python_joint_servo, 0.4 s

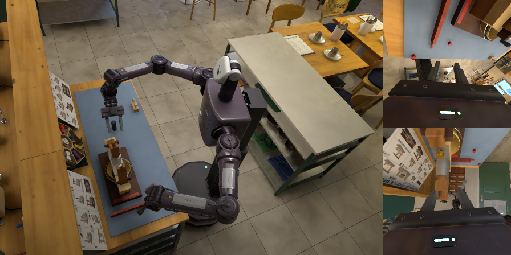R joints 87 29 -78 64 -68 42 28, 592 -12 321, -13 82 -56, -96 -24 -13, 52. L joints 87 80 -95 104 -74 32 -33, 400 297 189, -11 -57 -81, 54 -72 43, 33. Torso joints 737. Base. Camera 481 858 1490, -20 -58 -79, -98 15 13
right.servo_j([1.520, 0.513, -1.370, 1.125, -1.185, 0.736, 0.482])
right.gripper.move(0.052)
left.servo_j([1.527, 1.393, -1.658, 1.808, -1.294, 0.562, -0.578])
left.gripper.move(0.033)
torso.move(0.737)
base.move(0.000, 0.000, 0.000)

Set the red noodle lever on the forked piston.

right.servo_j([1.343, 0.925, -1.207, 1.657, -1.122, 0.520, 0.458])
left.servo_j([1.793, 0.866, -2.042, 1.452, -1.438, 0.554, -0.724])
